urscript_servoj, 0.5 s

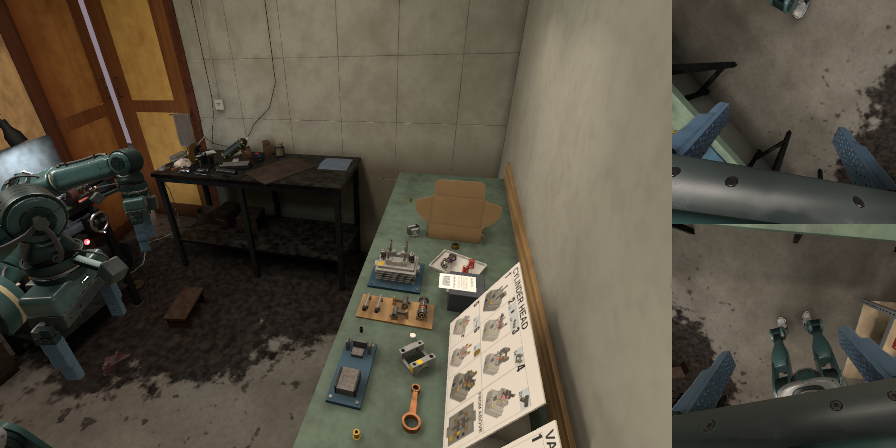R joints 140 -3 -117 49 145 -104 47, 459 8 476, 0 0 -100, 0 -100 0, 110. L joints 26 117 -10 100 129 -99 27, 309 460 366, 5 -21 -98, -34 92 -21, 110. Torso joints 450. Base. Camera 830 -391 882, -2 86 -51, 100 -1 -6
servoj([2.4379, -0.0527, -2.0347, 0.8639, 2.5252, -1.8205, 0.8274]) # right
rq_move(0) # right
servoj([0.4551, 2.0337, -0.1799, 1.7414, 2.2554, -1.7230, 0.4658]) # left
rq_move(0) # left
set_torso([0.450])
set_base([0.000, 0.000, 0.0000])

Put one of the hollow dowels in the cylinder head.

servoj([0.8480, 1.7848, -0.5258, 1.8953, 2.1746, -1.7289, 0.6768]) # left
